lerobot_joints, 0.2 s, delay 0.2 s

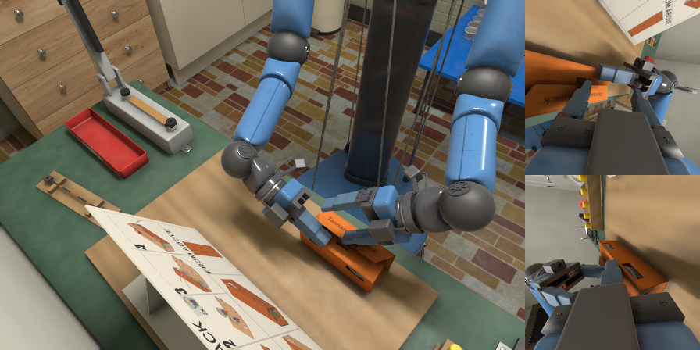R joints -3 15 73 65 -71 -5, 584 4 902, 26 87 -42, 8 -45 -89, 0. L joints -1 18 82 54 -92 0, 558 27 939, 5 -81 -58, -15 -58 80, 74. Torso joints 718. Camera 955 87 1573, -55 -30 -78, -40 92 -7
{"right_j1.pos": -3.2, "right_j2.pos": 15.3, "right_j3.pos": 72.9, "right_j4.pos": 64.6, "right_j5.pos": -71.3, "right_j6.pos": -5.3, "right_grip.pos": 0, "left_j1.pos": -0.8, "left_j2.pos": 18.1, "left_j3.pos": 82.1, "left_j4.pos": 54.4, "left_j5.pos": -92.2, "left_j6.pos": 0.2, "left_grip.pos": 79, "t1.pos": 717.9}

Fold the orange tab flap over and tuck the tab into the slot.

{"right_j1.pos": -3.4, "right_j2.pos": 15.0, "right_j3.pos": 73.6, "right_j4.pos": 64.2, "right_j5.pos": -71.5, "right_j6.pos": -4.7, "right_grip.pos": 1, "left_j1.pos": -1.1, "left_j2.pos": 18.9, "left_j3.pos": 81.0, "left_j4.pos": 54.4, "left_j5.pos": -91.8, "left_j6.pos": -1.9, "left_grip.pos": 79, "t1.pos": 717.8}
